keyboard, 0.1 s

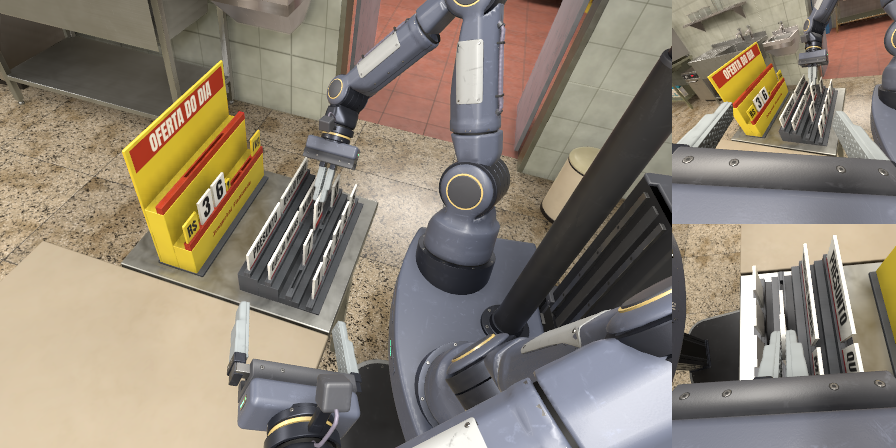R 17 668 695, -21 74 -64, -95 0 31, 4. L -15 462 262, -12 19 97, 93 37 4, 110. Base. Camera 829, 6 73 68, 100 -8 0

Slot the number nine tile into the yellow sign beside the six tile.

R> a8 r16 w5 x4
